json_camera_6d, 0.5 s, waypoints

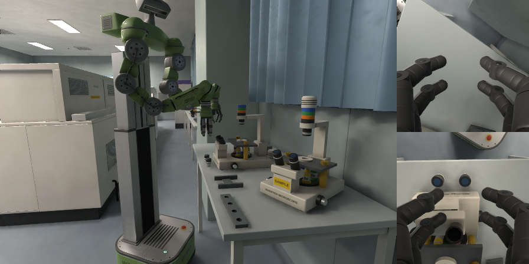R 46 5 1206, 2 98 17, -11 -17 98, 47, tips 19 -31 146, 18 32 146, -18 32 146, -18 -32 147. L 135 -90 1687, 2 99 17, 79 -12 60, 42, tips 19 29 146, 18 -29 146, -18 -29 146, -18 29 147. Base. Camera 1195, -2 -99 -17
{"right": {"position": [0.046, 0.005, 1.206], "rotation": [-0.994, 0.038, -0.105, -0.110, -0.172, 0.979], "gripper": 0.047, "thumb": [0.019, -0.031, 0.146], "index": [0.018, 0.032, 0.146], "middle": [-0.018, 0.032, 0.146], "ring": [-0.018, -0.032, 0.147]}, "left": {"position": [0.135, -0.090, 1.687], "rotation": [-0.616, -0.125, 0.778, 0.788, -0.117, 0.605], "gripper": 0.042, "thumb": [0.019, 0.029, 0.146], "index": [0.018, -0.029, 0.146], "middle": [-0.018, -0.029, 0.146], "ring": [-0.018, 0.029, 0.147]}, "base": [0.000, 0.000, 0.000]}

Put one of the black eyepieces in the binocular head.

{"right": {"position": [0.048, 0.092, 1.228], "rotation": [-0.994, 0.036, -0.106, -0.110, -0.169, 0.979], "gripper": 0.036, "thumb": [0.019, -0.025, 0.146], "index": [0.018, 0.025, 0.146], "middle": [-0.018, 0.024, 0.146], "ring": [-0.018, -0.024, 0.146]}, "left": {"position": [0.136, -0.090, 1.689], "rotation": [-0.616, -0.124, 0.778, 0.788, -0.116, 0.605], "gripper": 0.042, "thumb": [0.019, 0.029, 0.146], "index": [0.018, -0.029, 0.146], "middle": [-0.018, -0.029, 0.146], "ring": [-0.018, 0.029, 0.146]}, "base": [0.000, 0.000, 0.000]}
